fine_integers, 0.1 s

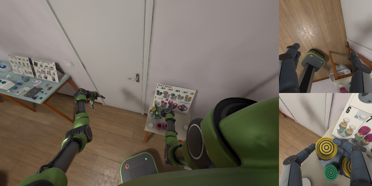R 527 -322 915, 70 -3 -71, 7 -99 11, 48, tips 0 -33 145, 12 28 146, -12 36 147. L 717 221 1031, 5 0 -100, 55 -84 3, 126, tips 0 75 145, 12 -74 147, -12 -74 147. Base. Camera 106 -23 1833, 59 -19 -79, -30 -95 0
52660,-32159,91547,28284,1632,11634,4766,0,-3306,14537,1151,2754,14604,-1152,3586,14673,71684,22137,103075,29959,8921,684,12610,0,7517,14544,1152,-7408,14653,-1151,-7408,14654,0,0,0

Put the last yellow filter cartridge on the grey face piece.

52665,-32155,90974,28107,1733,11583,3324,0,-3004,14438,1152,2970,14601,-1152,3086,14573,71682,22139,103070,29958,8921,673,12610,0,7520,14542,1151,-7410,14652,-1152,-7410,14652,-3,2,4
